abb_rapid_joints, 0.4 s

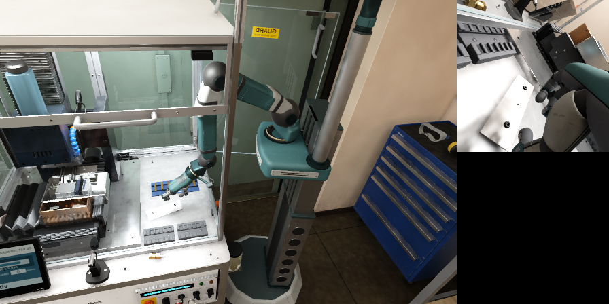R joints -19 53 129 -49 -15, 494 156 1015, 22 -9 -97, 85 51 15, 27, tips 16 18 106, 16 76 107, 6 44 74. Torso joints 901. Base. Camera 323 1013 1958, -4 -79 -62, -100 0 7
MoveAbsJ [-19.0,52.9,129.4,-49.1,-14.9], vmax, fine, tool0;
g_MoveTo 27.0;
Set_thumb [15.9,17.9,106.3];
Set_index [16.4,76.0,107.2];
Set_middle [6.5,43.8,74.1];
Set_torso [900.6];
Set_base [0.0,0.0,0.0];

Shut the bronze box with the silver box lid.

MoveAbsJ [-18.4,59.5,127.8,-54.2,-12.5], vmax, fine, tool0;
g_MoveTo 27.6;
Set_thumb [15.8,17.7,106.3];
Set_middle [6.5,43.9,73.4];
